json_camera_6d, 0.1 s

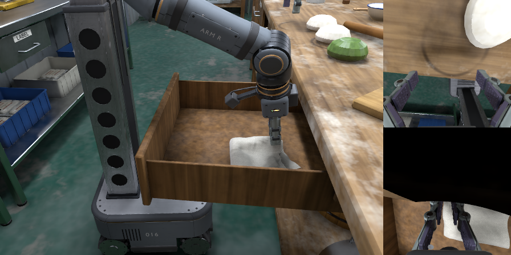R 198 16 695, 23 66 71, -8 74 -67, 16. L 361 -429 1065, 2 84 54, 1 54 -84, 106. Camera 1079, -3 -84 -54
{"right": {"position": [0.198, 0.016, 0.695], "rotation": [0.971, -0.098, -0.218, -0.076, 0.741, -0.667], "gripper": 0.016}, "left": {"position": [0.361, -0.429, 1.065], "rotation": [1.000, -0.025, -0.004, 0.010, 0.543, -0.840], "gripper": 0.106}}

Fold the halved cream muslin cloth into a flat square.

{"right": {"position": [0.194, 0.005, 0.683], "rotation": [0.971, -0.097, -0.218, -0.076, 0.741, -0.668], "gripper": 0.016}, "left": {"position": [0.361, -0.429, 1.065], "rotation": [1.000, -0.025, -0.005, 0.009, 0.542, -0.840], "gripper": 0.106}}
